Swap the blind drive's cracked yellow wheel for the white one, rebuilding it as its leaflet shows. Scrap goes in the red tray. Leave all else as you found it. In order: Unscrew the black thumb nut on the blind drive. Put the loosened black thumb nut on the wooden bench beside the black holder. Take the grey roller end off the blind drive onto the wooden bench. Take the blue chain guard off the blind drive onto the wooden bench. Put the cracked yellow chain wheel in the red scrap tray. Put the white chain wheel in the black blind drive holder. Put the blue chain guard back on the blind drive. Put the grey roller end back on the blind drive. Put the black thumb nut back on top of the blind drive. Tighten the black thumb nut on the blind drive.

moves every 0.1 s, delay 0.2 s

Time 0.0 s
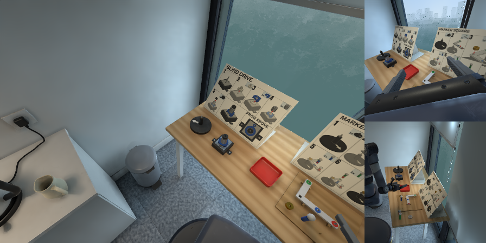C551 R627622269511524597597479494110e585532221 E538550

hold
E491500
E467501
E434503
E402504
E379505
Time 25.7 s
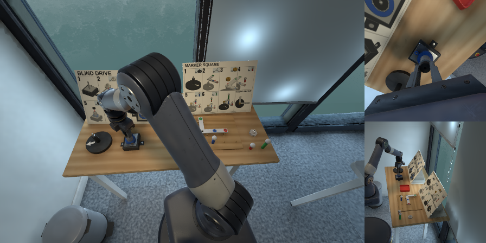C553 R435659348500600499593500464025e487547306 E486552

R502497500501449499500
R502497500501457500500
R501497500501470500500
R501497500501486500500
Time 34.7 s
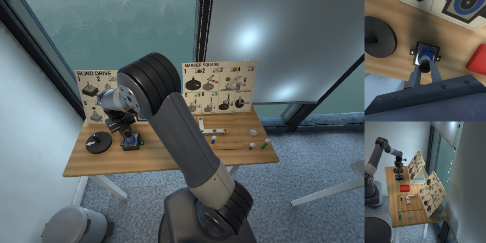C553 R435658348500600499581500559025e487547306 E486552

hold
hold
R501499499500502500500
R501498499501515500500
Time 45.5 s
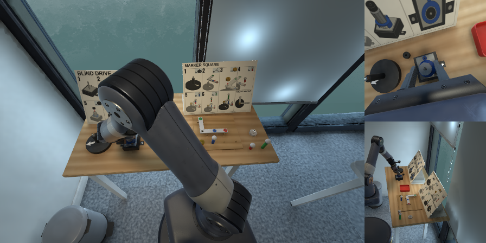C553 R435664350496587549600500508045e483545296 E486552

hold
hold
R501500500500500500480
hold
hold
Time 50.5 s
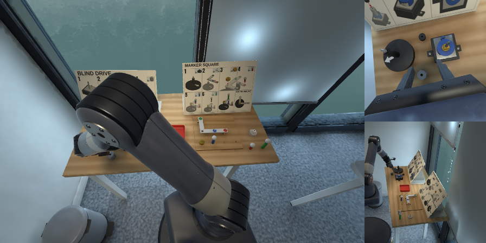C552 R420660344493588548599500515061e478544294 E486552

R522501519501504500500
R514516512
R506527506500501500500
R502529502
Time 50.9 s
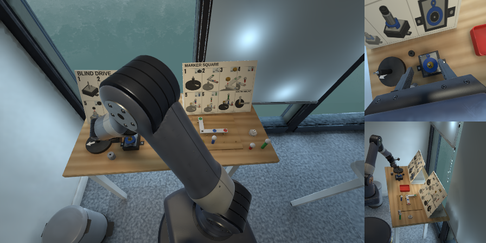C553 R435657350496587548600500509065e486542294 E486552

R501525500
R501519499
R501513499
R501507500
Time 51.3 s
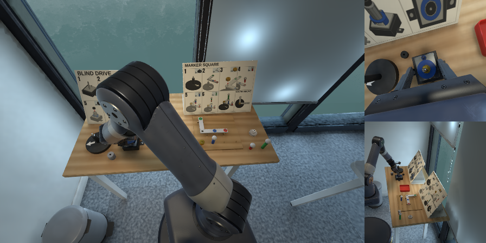C553 R436669350496587548600500508065e480548298 E486552

hold
hold
hold
R501499499500500500479
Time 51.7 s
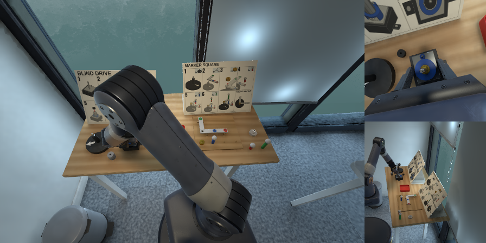C553 R436672350496587548600500509065e479549299 E486552

hold
hold
hold
hold
hold
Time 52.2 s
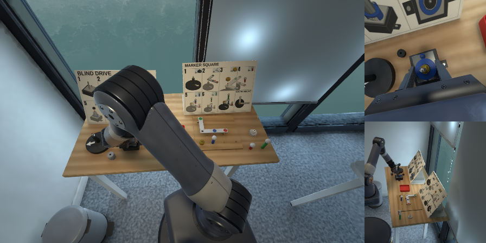C553 R436672350496587548600500509051e479549299 E486552

R501499500500500500493
R501499500500500500504
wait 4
R501493500
R501485500
R501476500
R501470499
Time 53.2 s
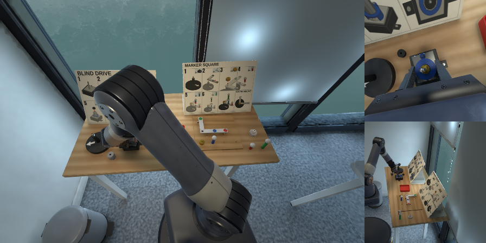C553 R436670350496587548600500509051e481547298 E486552

R501466499
R502467498
R504473494
R506482489
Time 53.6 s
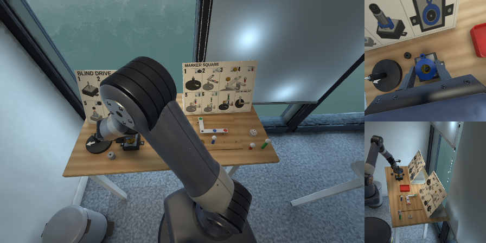C553 R436657350496587548600500509051e488540293 E486552

R509499481
R511516473
R514528467500499500500
R515534465
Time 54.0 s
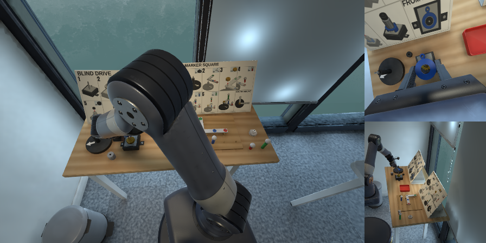C553 R438653344496587549600500509051e491538289 E486552

R512538471
R509539479
R506534488499499500500
R503528494
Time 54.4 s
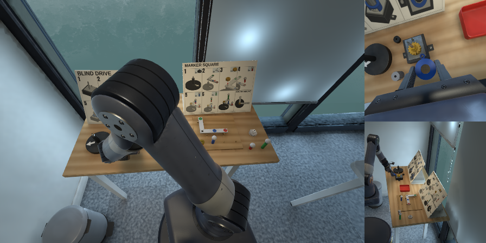C552 R439669335496587549600500508051e478543291 E486552

R501520499
R501514500
R501507500
hold
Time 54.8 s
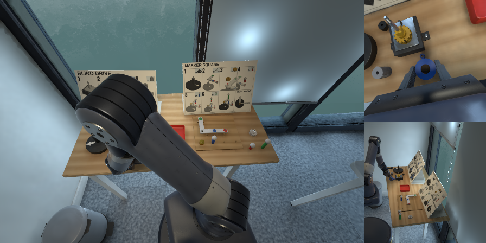C553 R445679328496588548599499510051e475548290 E486552

hold
R501500500
hold
hold
hold
R501499500
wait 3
R501499500500500500515
hold
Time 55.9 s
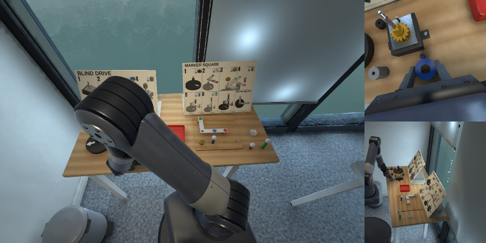C552 R441681332496588548600499509051e471549294 E486552

hold
hold
hold
hold
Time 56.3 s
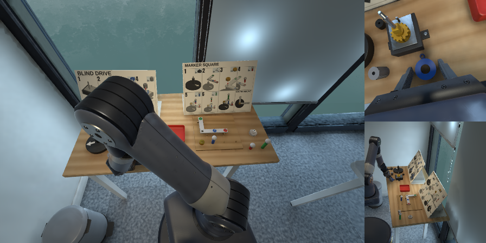C552 R441681332496588548600499509066e471549294 E486552

R500492500
R500482501500500501500
R499472506
R496465513500501500495
R491464524
R488468532501501500495
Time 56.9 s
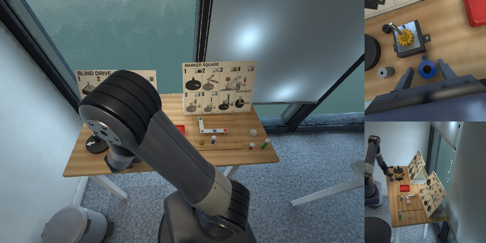C552 R440672335495588548600500509066e479543292 E486552

R487472534
R488477531500501500500
R491489525
R494503518
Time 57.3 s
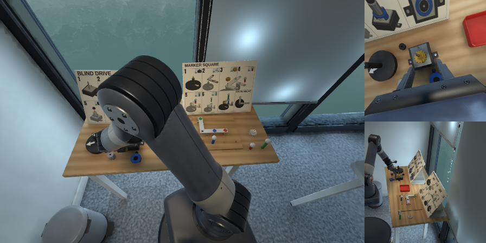C553 R438658343496587548600500509058e488540291 E486552

R496516511
R499525505501500500497
R501527501
R501524499
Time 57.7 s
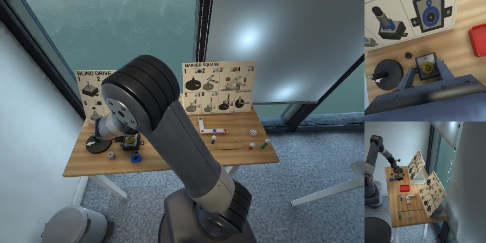C553 R435661350496588548600500508058e484544296 E486552

R501518499
R501512499
R501506500
hold
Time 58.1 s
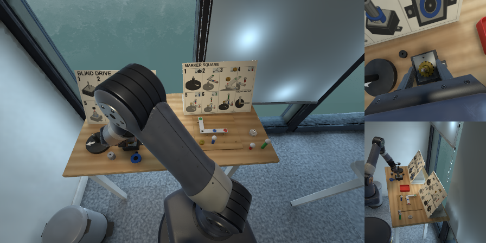C553 R436671350496587549600500508055e479549298 E486552

hold
hold
R501500499500500500478
hold
hold
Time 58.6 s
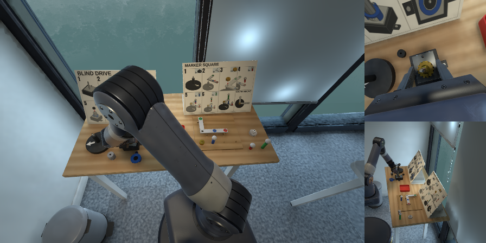C553 R436672350496587549600500508055e479549298 E486552

R501499500
hold
hold
R501499500500500500490
hold
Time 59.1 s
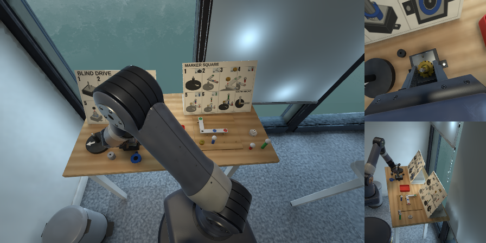C553 R435672350496587549600500508041e479549298 E486552

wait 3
R501492500
R501485500
R502476500
R502471500
R502467500
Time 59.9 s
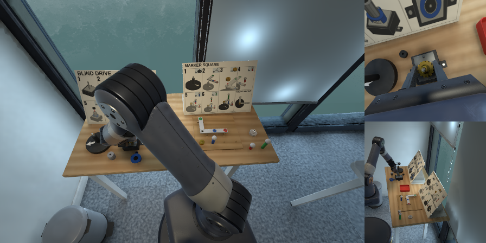C553 R435666350496587549600500508041e482546297 E486552

R503466500
R511474502500501500500
R520484504500502501500
R533497507500503500500
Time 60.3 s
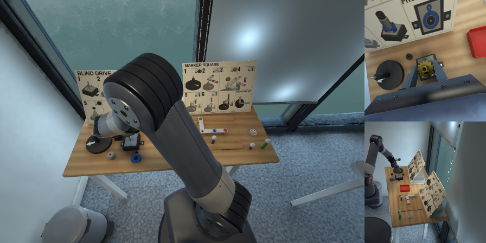C553 R437653351497587549600500508041e490539293 E486552

R544507510500504500500
R550512512500504500500
R553512512500505500500
R553512512500505500500
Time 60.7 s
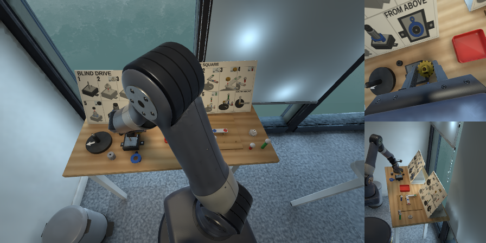C553 R455655355499587548600500502041e498536294 E486552

R554512512500505499500
R553512512501505499500
R551513511501505500500
R544514509500504500500
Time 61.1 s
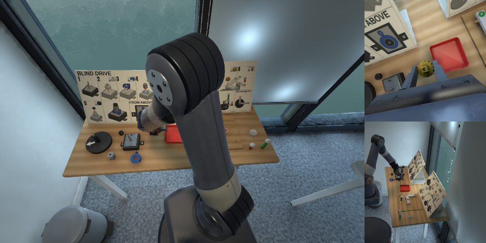C553 R478660360503587548600500495041e505535299 E486552

R535515507500503500500
R520514504
R508514502
R502508501
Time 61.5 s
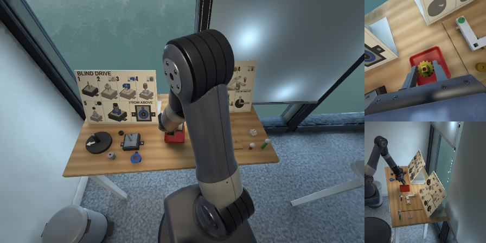C553 R492667363504588548600500491041e508537306 E486552

hold
hold
hold
hold
hold
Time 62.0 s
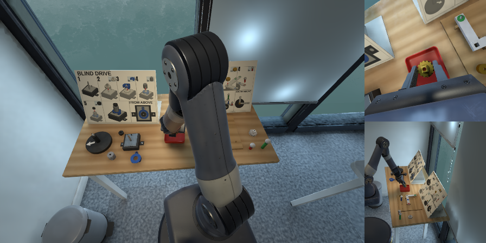C553 R493669364504587548600500491041e507538308 E486552

R500500500
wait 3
R499507500
R497515500
R497518500
R499517499
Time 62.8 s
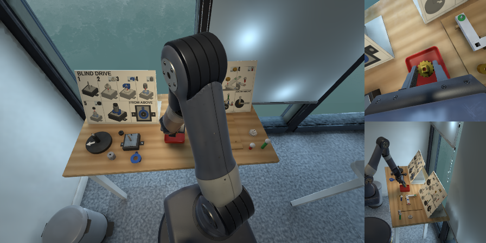C553 R492671364504587548600500490041e505541311 E486552

R501515499
R501511500
hold
hold
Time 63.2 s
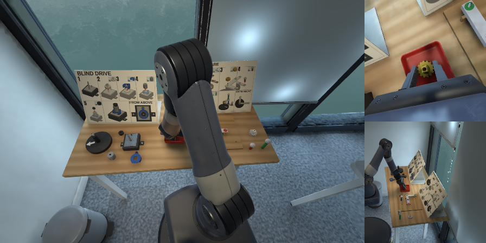C553 R492678364504587548600500491041e501545316 E486552

hold
R501500499500500500514
R501500499500500500510
hold
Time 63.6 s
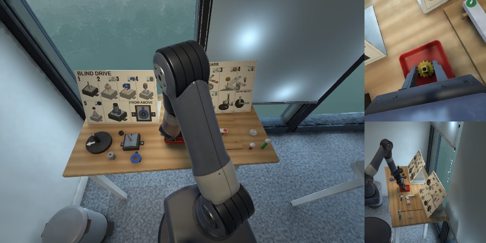C553 R492679364504587548600500490041e501546317 E486552

R500500500
hold
hold
hold
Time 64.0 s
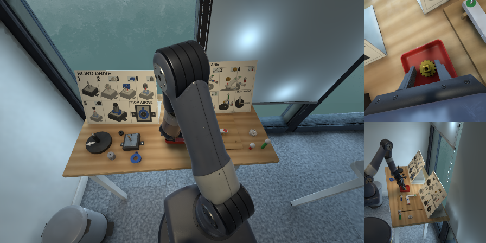C553 R492679364505587548600500490051e501546316 E486552

R501491500
R501481500
R502470500500501500500
R506464500500502500500
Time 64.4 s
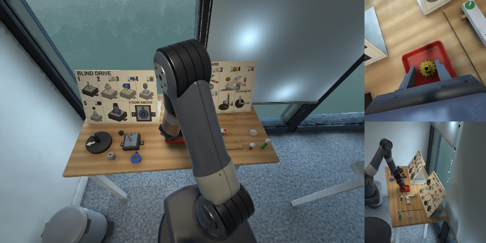C553 R492675364505587548600500491051e503543313 E486552

R515463500500505500500
R526466500500509500500
R538476501500513500500
R546488502500517500503
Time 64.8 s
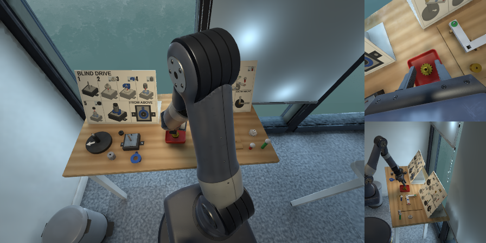C553 R498660364508587548598500483051e513534301 E486552

R550496502500518500500
R550499502500518500500
R549500502500518500500
R549500502500518500500
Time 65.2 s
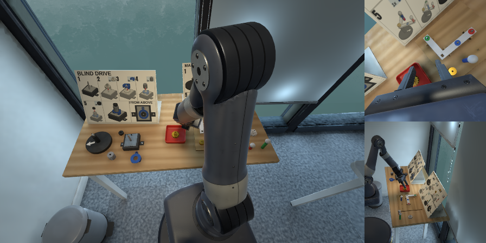C553 R518657365520588544591501458054e521531300 E486552

R549500502500518499500
R550499501500519499503
R549499501500518500500
R549500501500518500500
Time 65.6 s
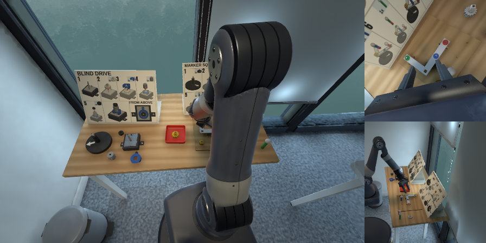C553 R540657366531588537576500435056e527532302 E486552

R548500501500518499500
R549500501500518499500
R548499501500518500500
R548499501500518500500
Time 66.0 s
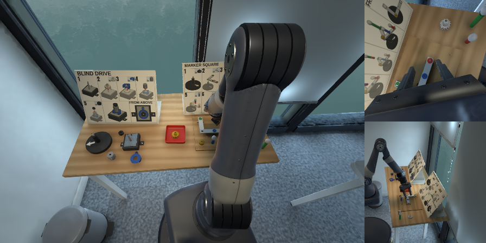C553 R561657367540588527556500417057e534533306 E486552

R548499501500518499500
R548500500500518499503
R548500500500518499500
R547500500500518500500
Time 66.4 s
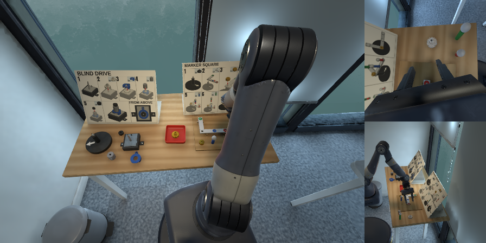C553 R582657367546588515531500405060e543536310 E486552

R545504501500517500500
R543510501500516499500
R531519500500512499500
R519525500500507499500
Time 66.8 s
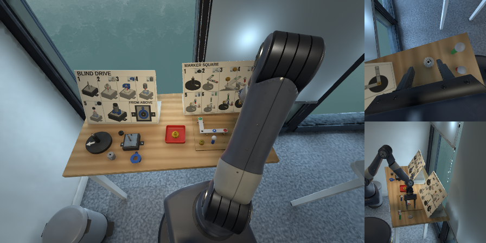C553 R601660368548588502505500400060e553542317 E486552

R509523500500503500500
R503516499500501500500
R500508500
R499502500
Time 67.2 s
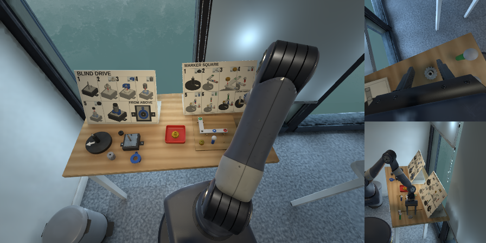C553 R607669368548588499498500400060e558548323 E486552

hold
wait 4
R499500499
hold
hold
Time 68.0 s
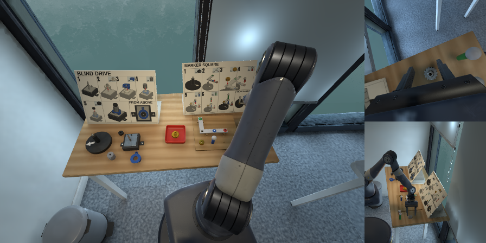C553 R606670368548588499498500400060e558549323 E486552

hold
R497500499500498500500
R493501498500494500496
R490504497501491500500
R490509497501490500500
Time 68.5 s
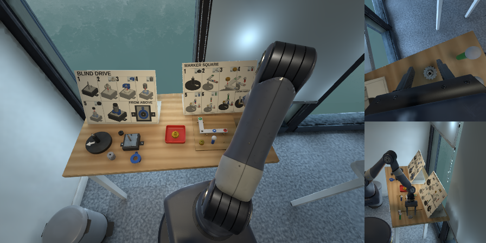C553 R605670367548588501502500400056e557548323 E486552

R493516497500493500500
R497521498
R499518500
R500513500
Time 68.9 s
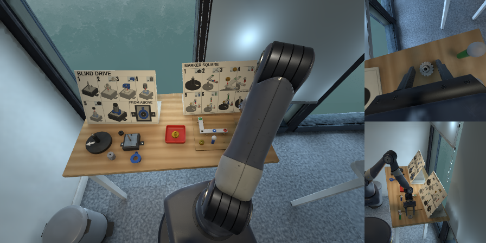C553 R602677366548588506512500401056e558550325 E486552

R500506500
hold
hold
R500500499500500500476
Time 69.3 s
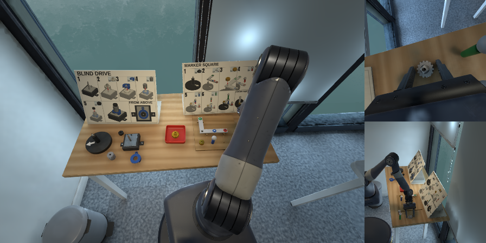C553 R602680366548588506512500401056e558553327 E486552

hold
hold
R500499500
hold
hold
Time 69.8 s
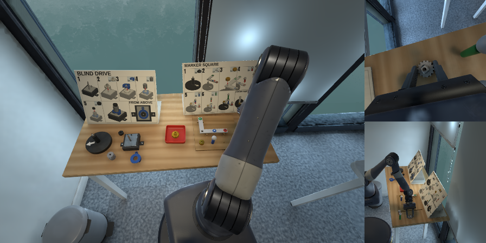C553 R602680366548588506512500401041e558553327 E486552

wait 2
R500490500
R499479499
R494468498500499500500
R488462498500497500500
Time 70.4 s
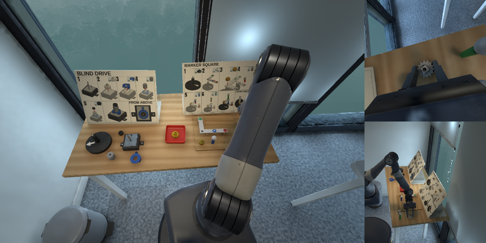C553 R602676366548588506512500401041e557550325 E486552

R476464498500494500500
R464470497500491500500
R454480496500488500500
R448490495500487500500
